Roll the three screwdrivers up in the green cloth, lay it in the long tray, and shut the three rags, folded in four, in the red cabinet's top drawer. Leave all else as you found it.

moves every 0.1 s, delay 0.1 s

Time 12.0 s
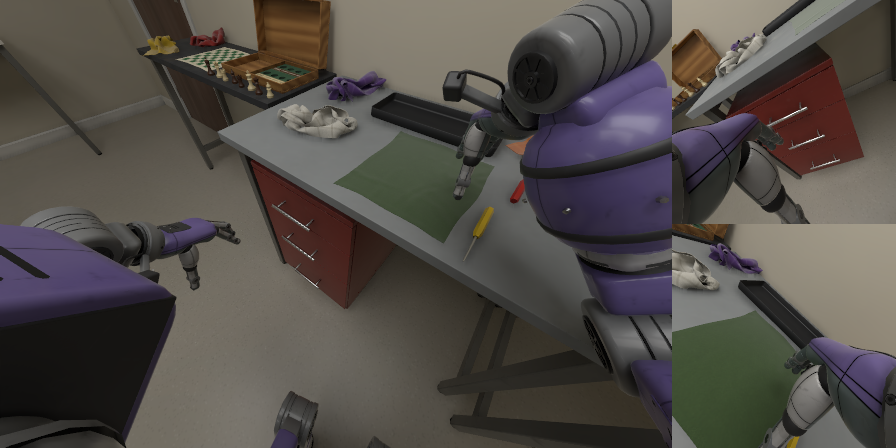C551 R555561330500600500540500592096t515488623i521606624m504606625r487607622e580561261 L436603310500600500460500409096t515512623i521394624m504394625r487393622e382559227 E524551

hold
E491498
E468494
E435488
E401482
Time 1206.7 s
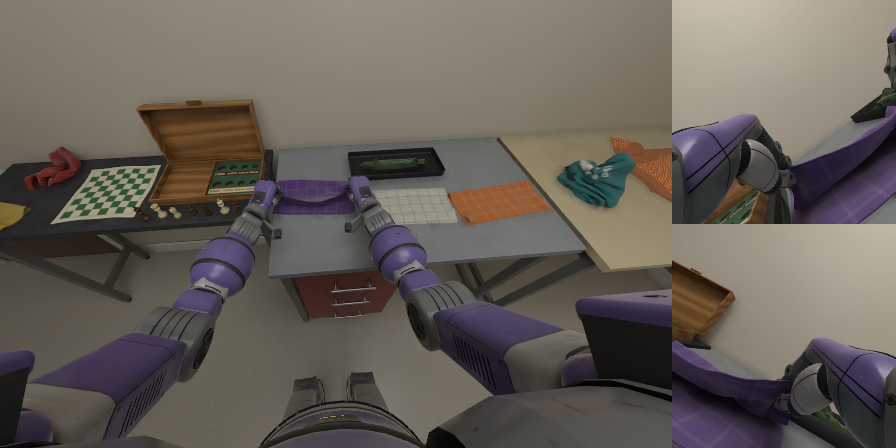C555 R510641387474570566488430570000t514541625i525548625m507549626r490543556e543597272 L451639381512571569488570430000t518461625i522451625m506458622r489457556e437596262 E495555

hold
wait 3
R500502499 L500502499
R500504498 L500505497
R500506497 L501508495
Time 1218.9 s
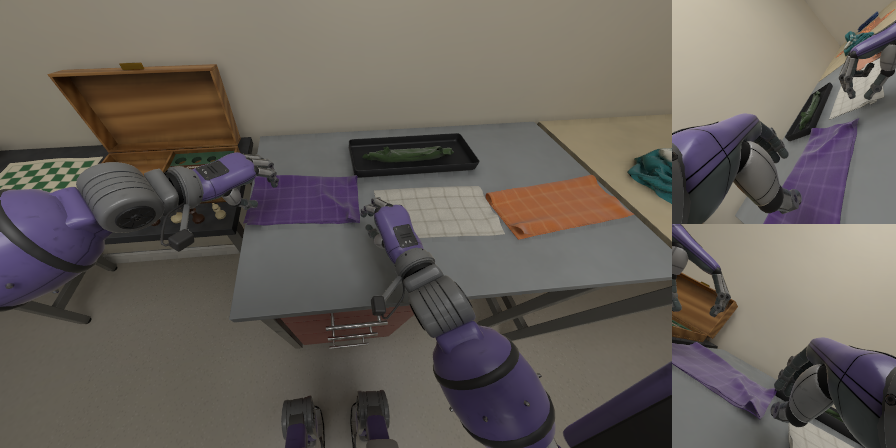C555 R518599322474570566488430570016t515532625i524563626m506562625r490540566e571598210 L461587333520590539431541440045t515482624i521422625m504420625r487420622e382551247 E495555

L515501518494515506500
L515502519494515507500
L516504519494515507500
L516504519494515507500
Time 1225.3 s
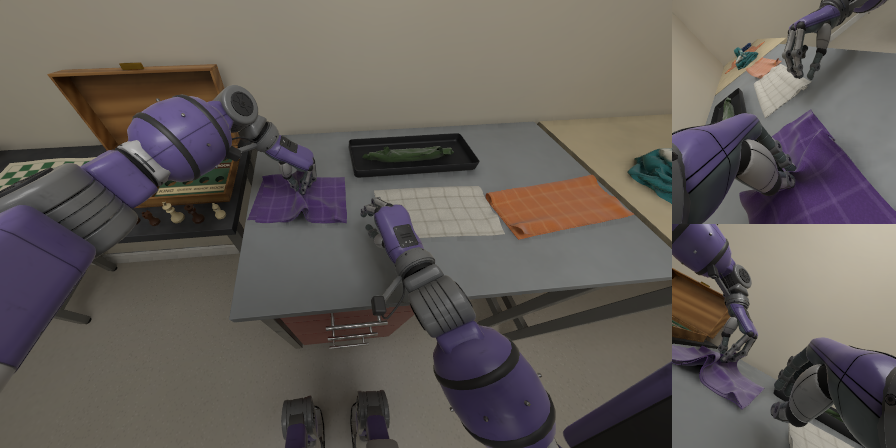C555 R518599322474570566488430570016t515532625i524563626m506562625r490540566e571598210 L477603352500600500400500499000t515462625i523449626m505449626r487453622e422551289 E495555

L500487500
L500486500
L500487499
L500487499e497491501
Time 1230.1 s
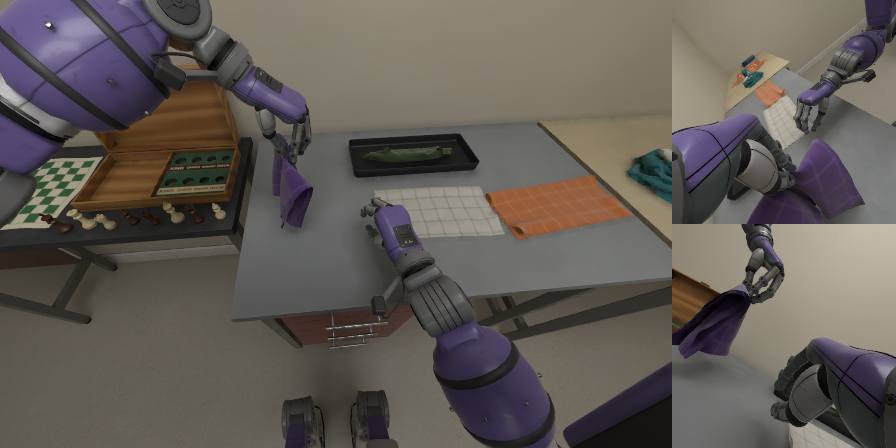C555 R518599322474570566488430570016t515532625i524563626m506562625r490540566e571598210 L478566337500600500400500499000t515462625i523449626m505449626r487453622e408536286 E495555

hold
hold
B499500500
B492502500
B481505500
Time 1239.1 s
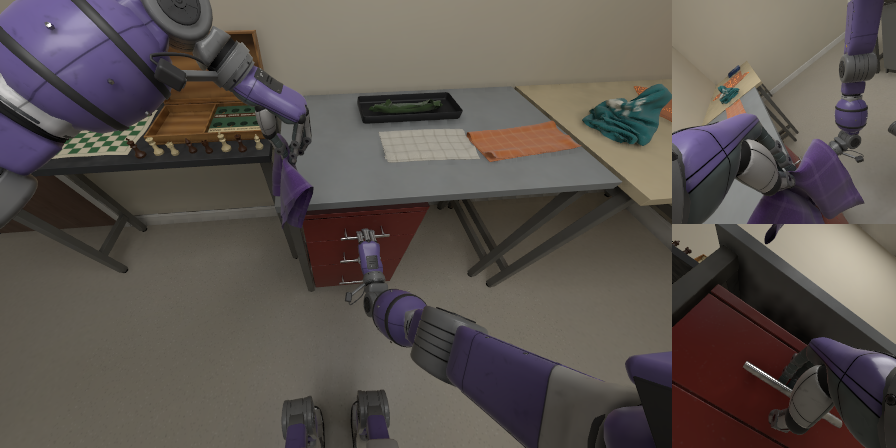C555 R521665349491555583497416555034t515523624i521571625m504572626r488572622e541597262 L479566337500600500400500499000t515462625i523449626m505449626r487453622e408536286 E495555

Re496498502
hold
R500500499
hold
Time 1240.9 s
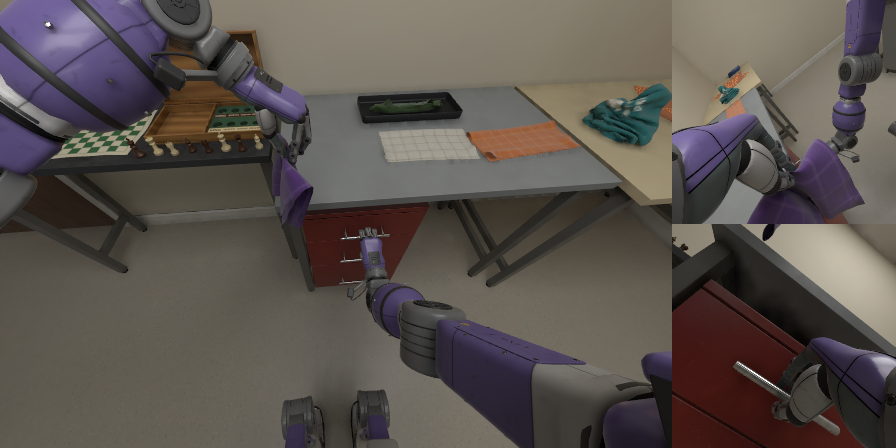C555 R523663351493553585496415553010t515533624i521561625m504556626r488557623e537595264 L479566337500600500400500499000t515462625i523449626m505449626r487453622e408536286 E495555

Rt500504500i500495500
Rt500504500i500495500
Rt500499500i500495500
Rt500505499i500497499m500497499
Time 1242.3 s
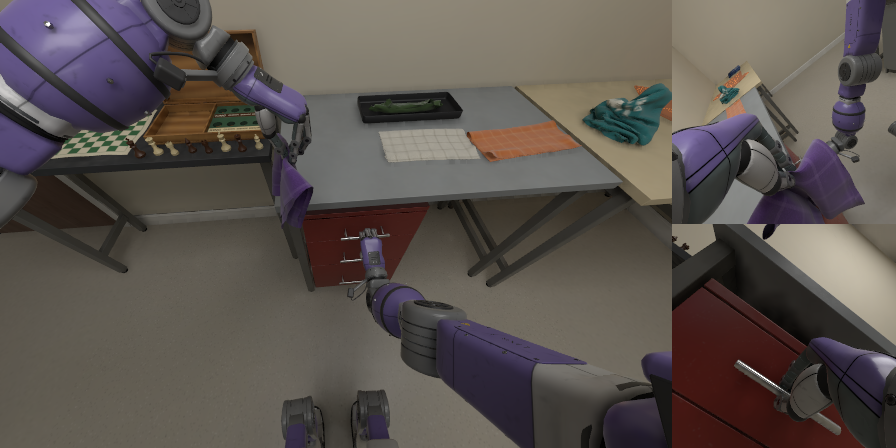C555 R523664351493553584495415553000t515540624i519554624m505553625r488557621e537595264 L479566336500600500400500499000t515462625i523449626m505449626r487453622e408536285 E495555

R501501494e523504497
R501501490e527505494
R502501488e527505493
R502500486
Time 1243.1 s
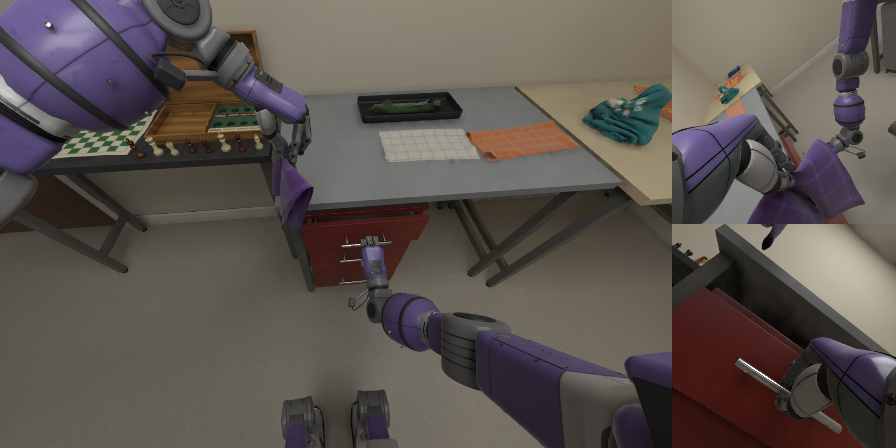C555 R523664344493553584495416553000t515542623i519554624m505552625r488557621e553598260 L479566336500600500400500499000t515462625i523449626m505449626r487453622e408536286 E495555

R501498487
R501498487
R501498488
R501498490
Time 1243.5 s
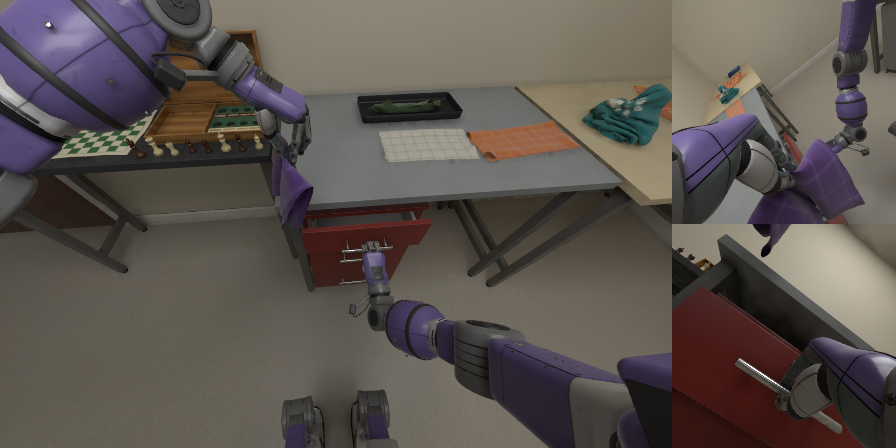C555 R524664339493553584495416553000t515542623i519554624m505552625r488557621e558599257 L478566336500600500400500499000t515462625i523449626m505449626r487453622e408536286 E495555

R501498492
hold
hold
hold
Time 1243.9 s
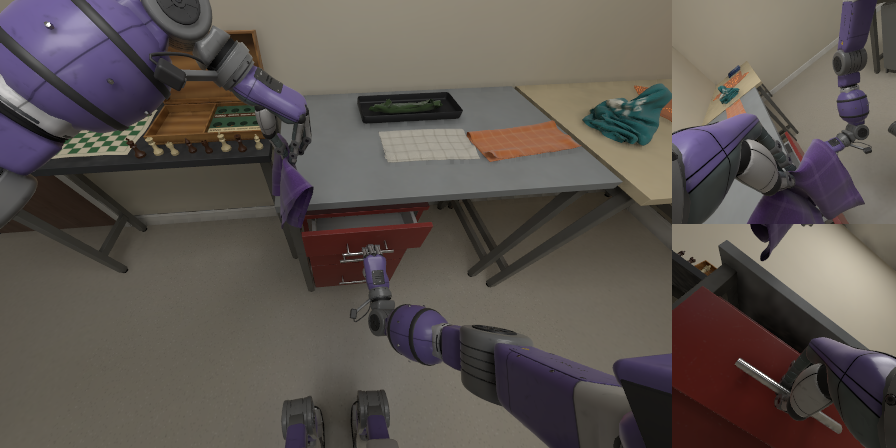C555 R524664337493553584495415553000t515542623i519554624m505551625r488557621e560599255 L479566336500600500400500499000t515462625i523449626m505449626r487453622e408536286 E495555

R500498494
R501498489
R502499482i500485494m500494497r500495498
R502498479
R502498478
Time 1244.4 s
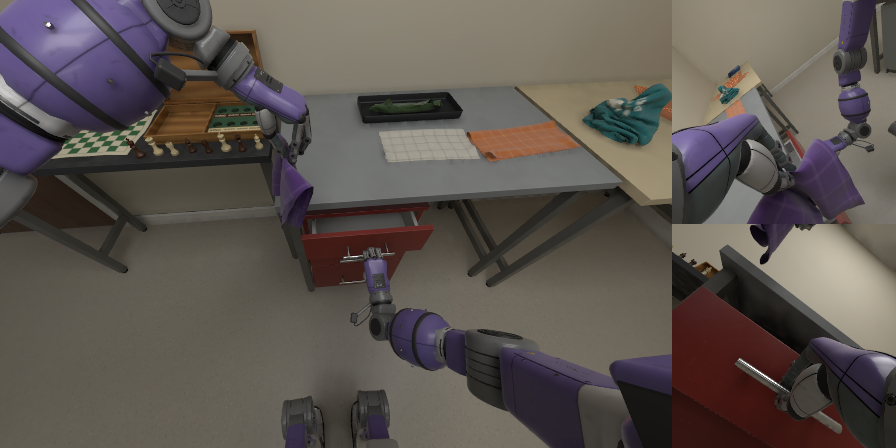C555 R524664333493553584495415553000t515542623i519554624m505552625r488557621e562599253 L479566336500600500400500499000t515462625i523449626m505449626r487453622e408536286 E495555

R502499478i502484493
R502499478
R501498477i499486494
R501498477i495490496m500496498
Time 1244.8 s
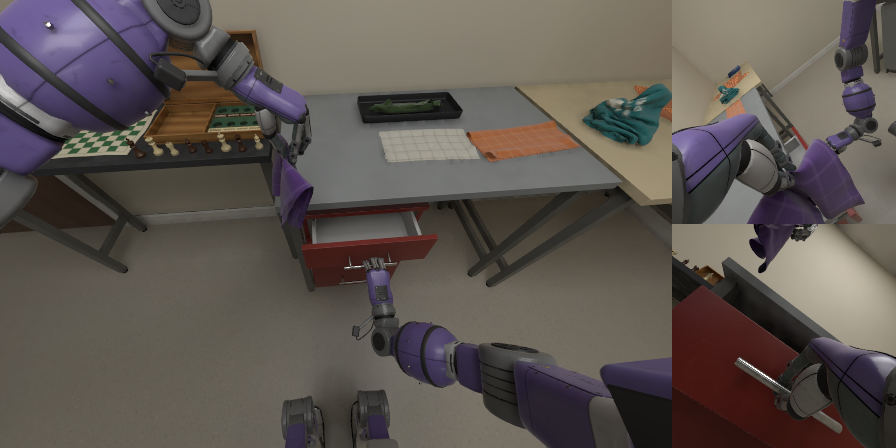C555 R525664324493553584495415553000t516542623i525552624m505550624r488555621e566600248 L479566336500600500400500499000t515462625i523449626m505449626r487453622e408536285 E495555

R501498478
R501498478t504524489i499487494
R501498478
R501498478
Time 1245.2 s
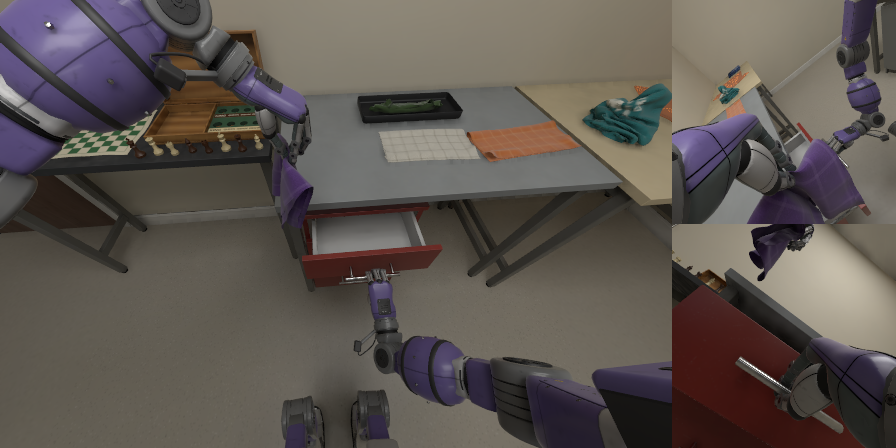C555 R526664316493553584495415553000t515543623i521552625m504549624r488555621e570600244 L479566336500600500400500499000t515462625i523449626m505449626r487453622e408536285 E495555

R501497478
R501498477
R501498477
R501498477
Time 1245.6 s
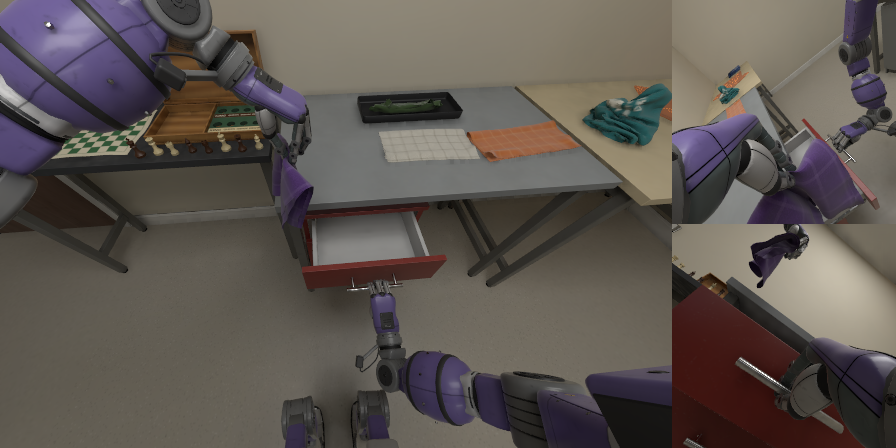C555 R526664307493553584495415553000t515543623i521552624m504549624r488555621e572600239 L479566336500600500400500499000t515462625i523449626m505449626r487453622e408536286 E495555

R501497478
R501497482t505524489i499486494m500494497
R500498486
hold
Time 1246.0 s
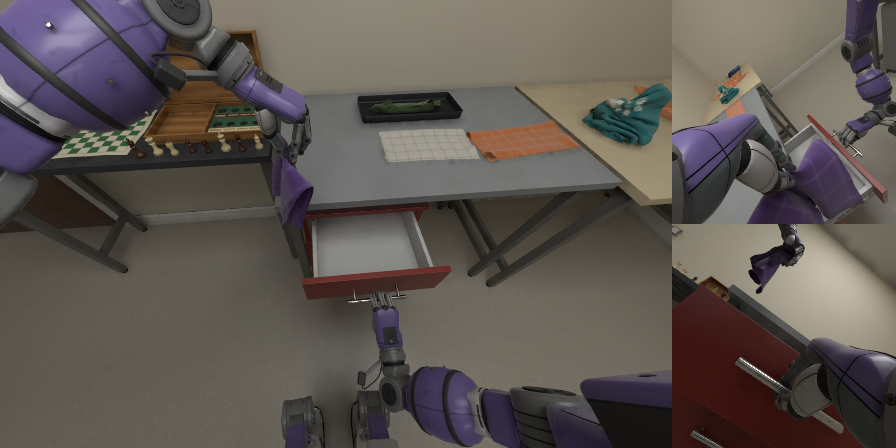C555 R527664299493553584495415553000t515543623i521552624m504549624r488555621e574600235 L478566336500600500400500499000t515462625i523449626m505449626r487453622e408536286 E495555

R499498496
hold
hold
R499498495
R500498492
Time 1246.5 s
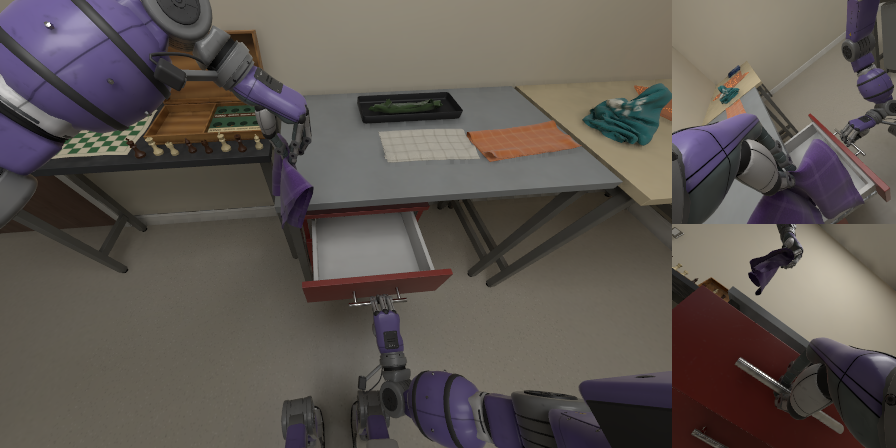C555 R527664297493553584496415553000t515543623i521552625m503549624r488554620e574600234 L478566336500600500400500499000t515462625i523449626m505449626r487453622e408536286 E495555

R500498489
R500498488
R500498487
R500498486
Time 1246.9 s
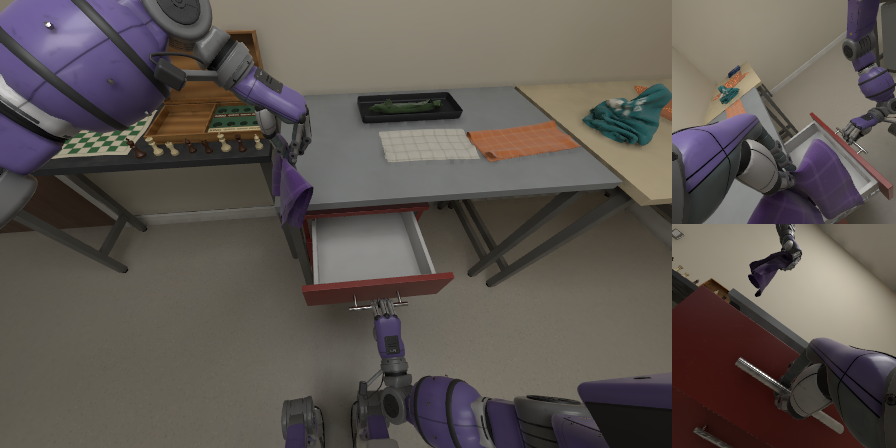C555 R528664294493553584495415553000t515543623i521552625m503549624r488554620e574600233 L478566336500600500400500499000t515462625i523449626m505449626r487453622e408536286 E495555

R500498486
R500498486
R500498489m501494496
R499498491
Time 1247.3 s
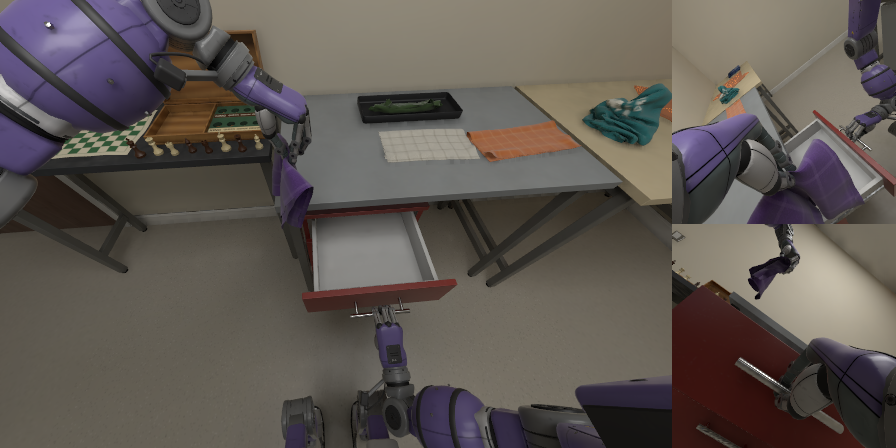C555 R528664289493553584496415553000t515543623i521552625m503549624r488554621e575600230 L478566336500600500400500499000t515462625i523449626m505449626r487453622e408536286 E495555

hold
hold
R499498498
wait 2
R499498495
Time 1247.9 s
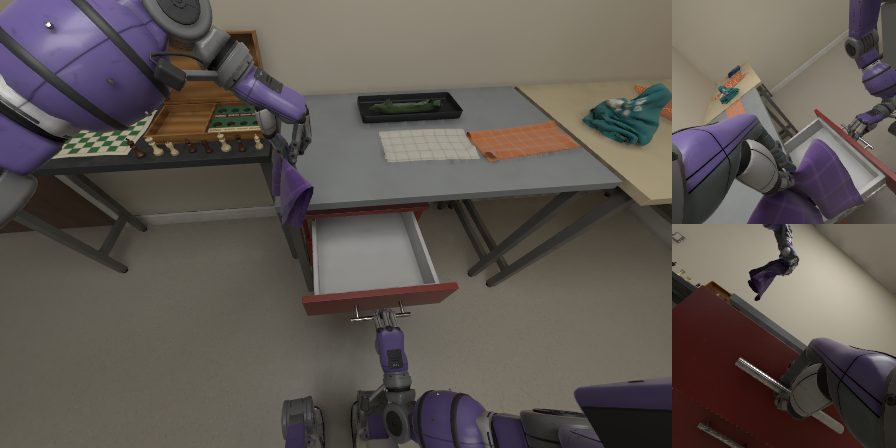C555 R528664287493553584496415553000t515543623i521552625m503548623r488554620e575600229 L478566336500600500400500499000t515462625i523449626m505449626r487453622e408536286 E495555

R499498492
R499498489
R500498487
R500498486
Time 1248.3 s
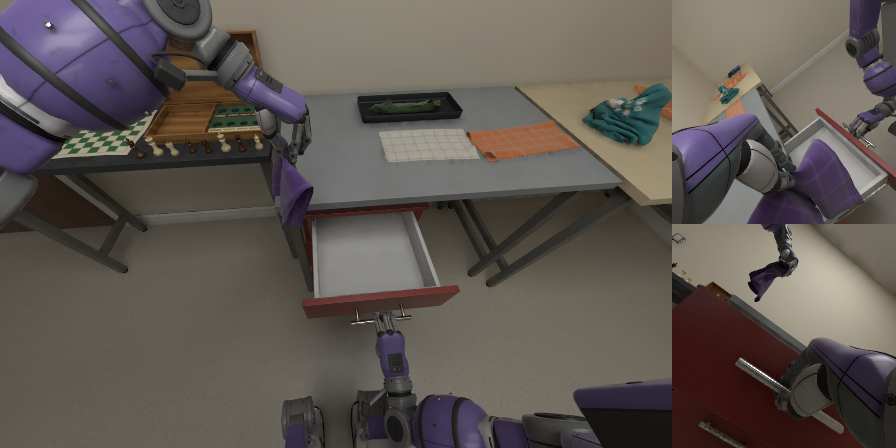C555 R528664285493553584495415553000t515543623i521552625m503549623r488554620e575599228 L478566336500600500400500499000t515462625i523449626m505449626r487453622e408536286 E495555

R500498486
R499498489t506524489m502493496r500498499
R499498492
R499498495
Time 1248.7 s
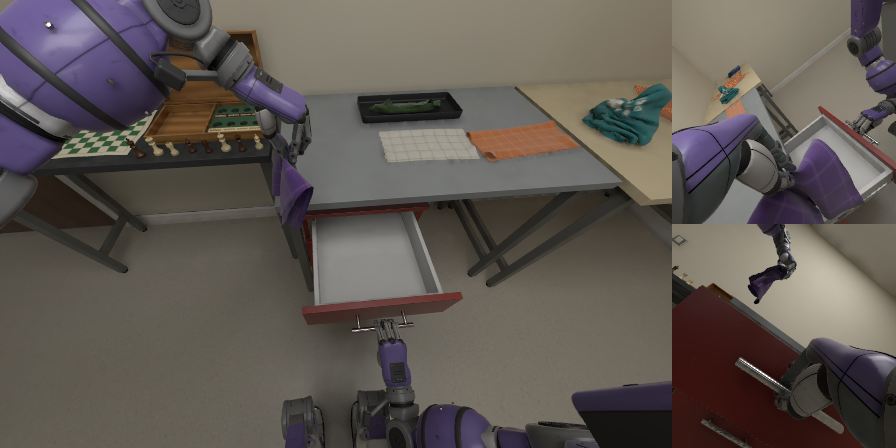C555 R529664280493553584496415553000t515542623i521552625m505549623r488554620e575599226 L478566337500600500400500499000t515462625i523449626m505449626r487453622e408536286 E495555

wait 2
Rt504519492i499489495m499495497r500499500
Rt501506498i500496499m500498499
Rt500499500i500501500m500501500r500501500
Rt500499500i500501500
Rt500499500i500502500m500502500r500502500
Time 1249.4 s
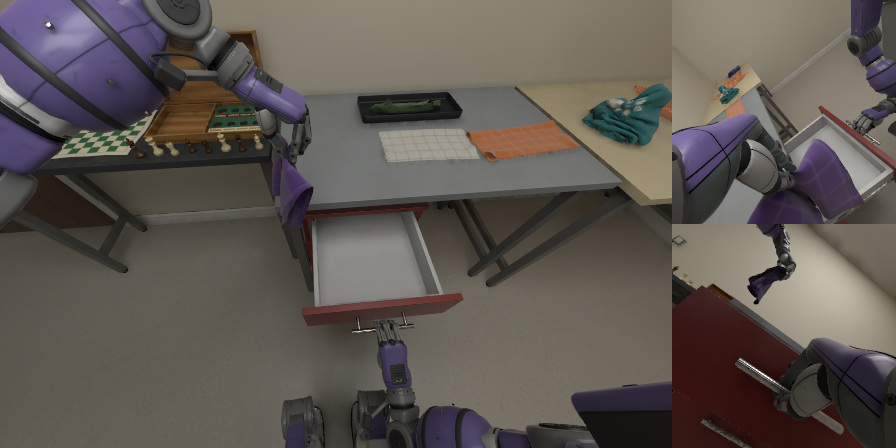C555 R529664280493553585496415553000t515540624i521553625m506549624r487555621e575599226 L478566337500600500400500499000t515462625i523449626m505449626r487453622e408536286 E495555

Rt501499500i500502500m501502500r500503500
Rt501496499i500506500m501508500r500506500
R500500499t500488500i500511500m500515501r500511500
Rt500483500i500515500m499519500r500511500
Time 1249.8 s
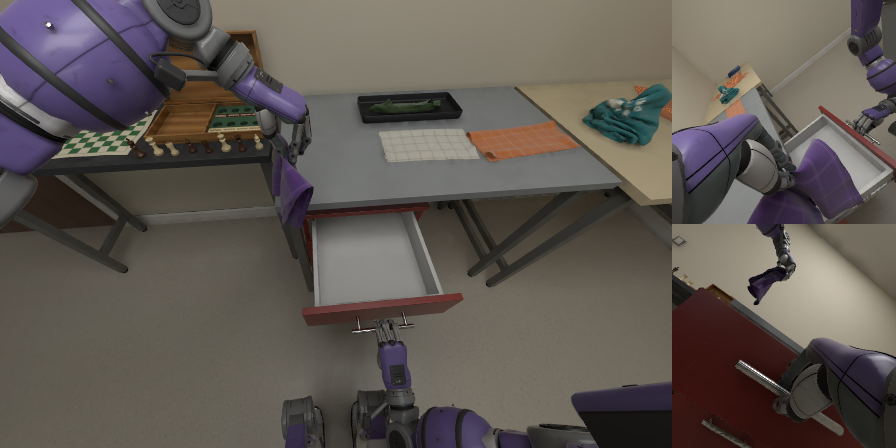C555 R528664280493553585496415553003t515537624i521556625m506554624r487559621e576599225 L479566337500600500400500499000t515462625i523449626m505449626r487453622e408536286 E495555

Rt500488501m498513501r500510501
Rm498506500r500505501
hold
hold
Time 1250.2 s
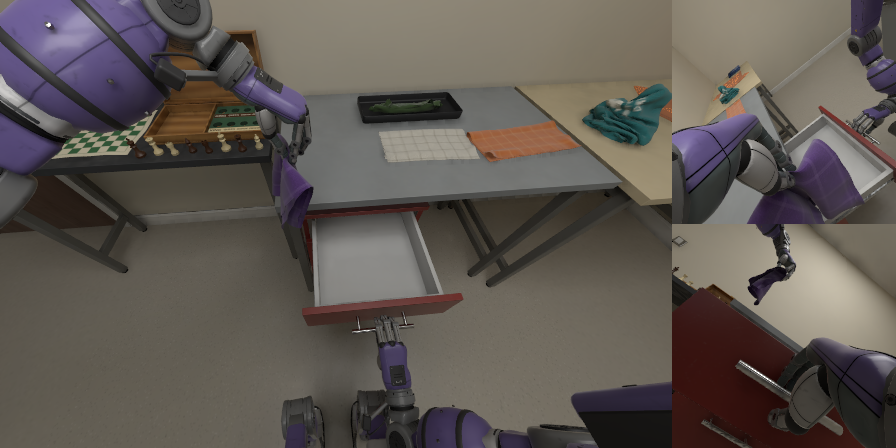C555 R528664279493553584496415553034t515522624i521571625m504572625r487572622e576599225 L479566337500600500400500499000t515462625i523449626m505449626r487453622e408536286 E495555

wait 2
R500498499496500500500
R501496498491500499500e518493503
R502493496487500499500
R501491495485500499500
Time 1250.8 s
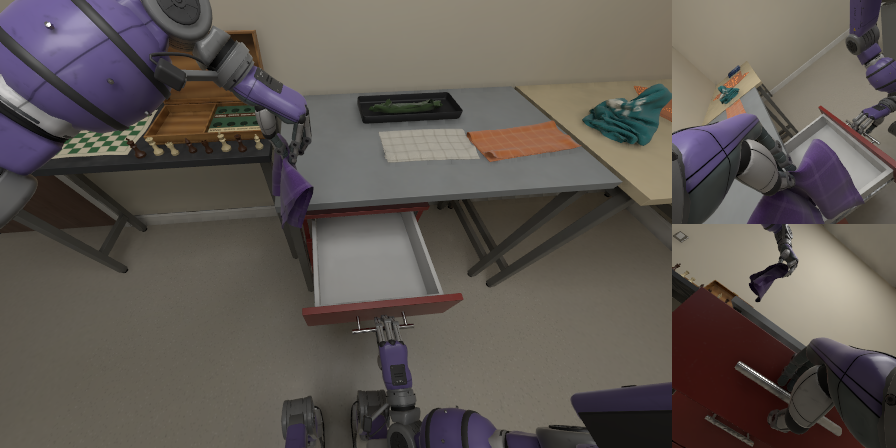C555 R529663279493558581495419558035t515522625i521571625m504572625r487572622e579598226 L479566337500600500400500499000t515462625i523449626m505449626r487453622e408536286 E495555

R501489492487500499500
R500488490491500499500
R501486489493500499500
R502484490494500500500
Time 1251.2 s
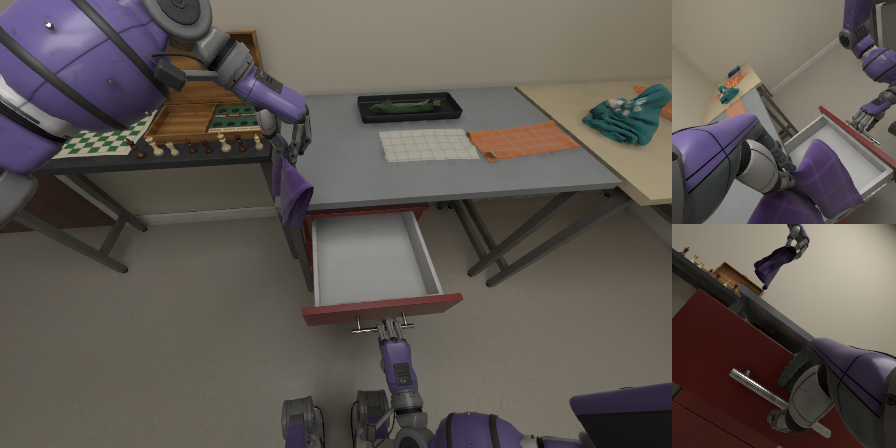C555 R529660275495572569494431572035t515522625i521571625m504572625r487572622e589592225 L479566337500600500400500499000t515462625i523449626m505449626r487453622e408536286 E495555

R504479495496500500500
R509472499
R516464502
R523459504
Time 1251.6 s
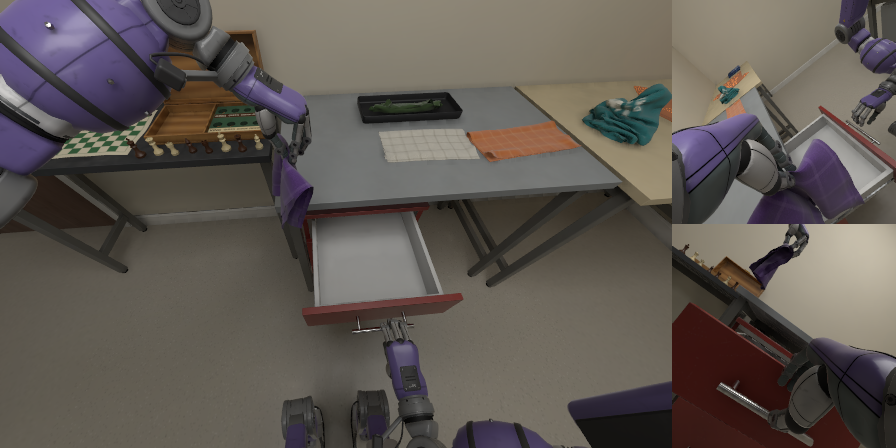C555 R531650272495577564494436577035t515522625i521571625m504572625r487572622e597587224 L479566337500600500400500499000t515462625i523449626m505449626r487453622e408536286 E495555

R527459505e532467509
R529460505
R529465506501498500500
R528470507501496500500
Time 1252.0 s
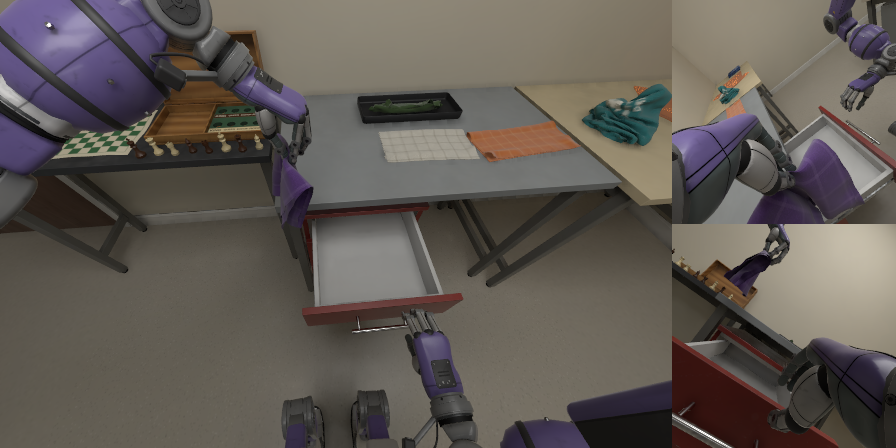C555 R542633274495577564494436577035t515522625i521571625m504572625r487572622e610573226 L478566337500600500400500499000t515462625i523449626m505449626r487453622e408536286 E495555

R530472510501496500500
R530474512501496501500
R531475514502496501500
R532475515502496500500
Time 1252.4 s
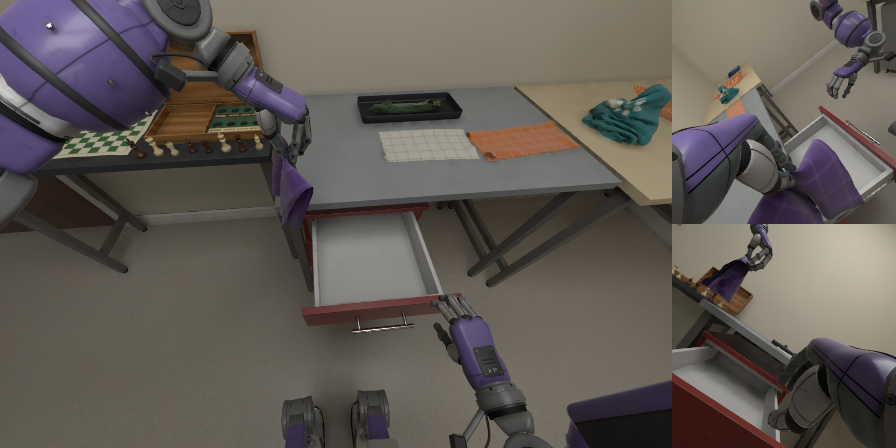C555 R554621278491577564490436576035t515522625i521571625m504572625r487572622e621554231 L478566337500600500400500499000t515462625i523449626m505449626r487453622e408536286 E495555

R534476518501496500500
R536477520501495500500
R537480521501496500500
R538482523501496500500
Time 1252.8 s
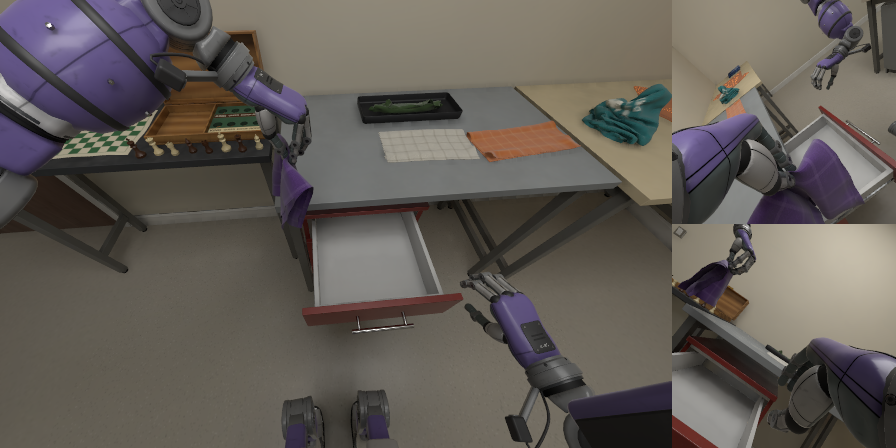C555 R568611285486575564485434574035t515522625i521571625m504572625r487572622e626533236 L479566337500600500400500499000t515462625i523449626m505449626r487453622e408536286 E495555

R540483525501496500500
R539486524501496500500
R532489521501497500500
R525493516501498500500
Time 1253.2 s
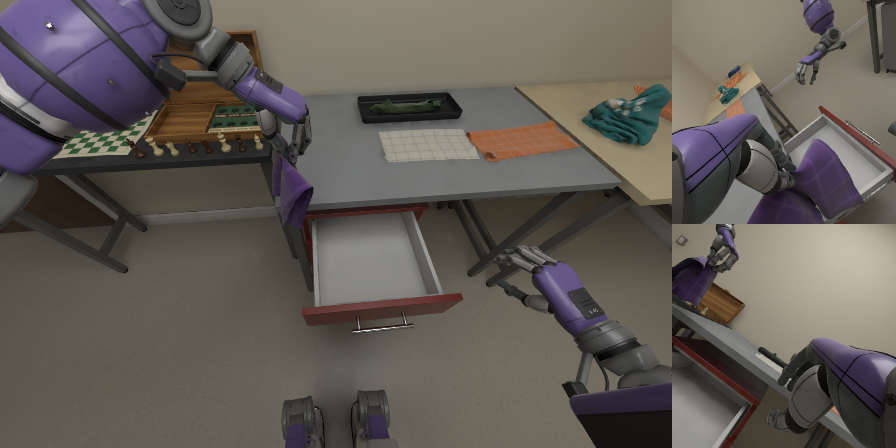C555 R585604295482575564480434572035t515522625i521571625m504572625r487572622e625516239 L479566337500600500400500499000t515462625i523449626m505449626r487453622e408536286 E495555

R513496508
hold
R500500500
hold
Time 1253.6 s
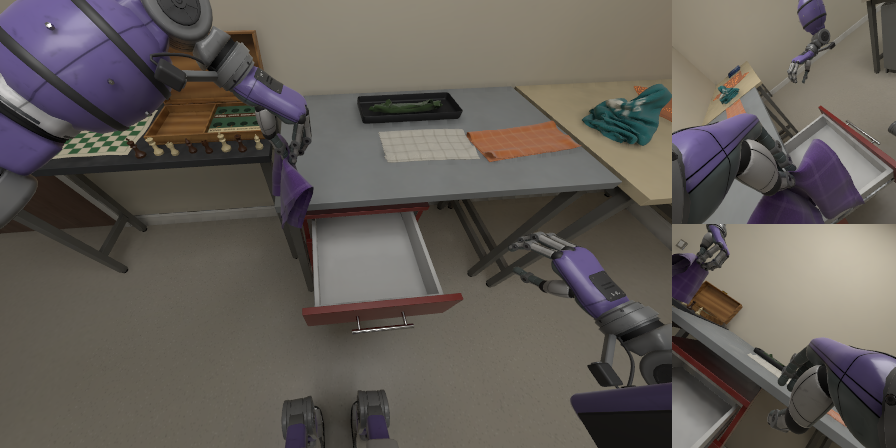C555 R591602299481574564479433571035t515522625i521571625m504572625r487572622e624513239 L479566337500600500400500499000t515462625i523449626m505449626r487453622e408536286 E495555

L501500499
R500500500 L507501494500500499500
L514502487500500498500
L522504481500499496500
L527506478500499495500
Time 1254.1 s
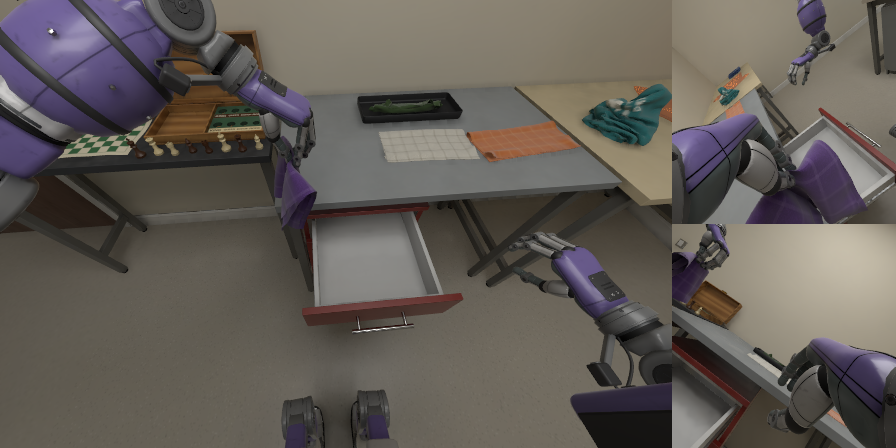C555 R591602299481574564479433571035t515522625i521571625m504572625r487572622e624513239 L481567334501600500400501499000t515462625i523449626m505449626r487453622e408537285 E495555

L528507480500500495500
L529508482500500495500
L528509489500499495500
L529510494500499495500
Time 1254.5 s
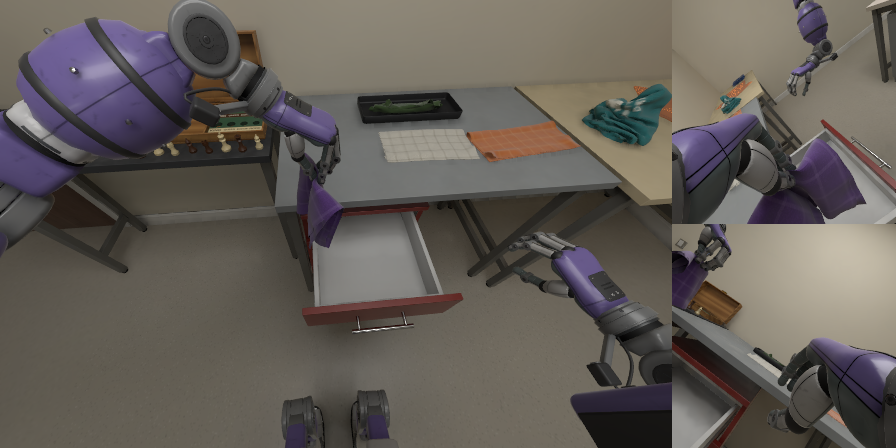C555 R591602299481574564479433571035t515522625i521571625m504572625r487572622e624513239 L493570325508600500400508498000t515462625i523449626m505449626r487453622e409541285 E495555

L530511498500499495500e514508507
L532512500501499495500e515508507
L533513502501499495500e518510507
L533515502500499495500
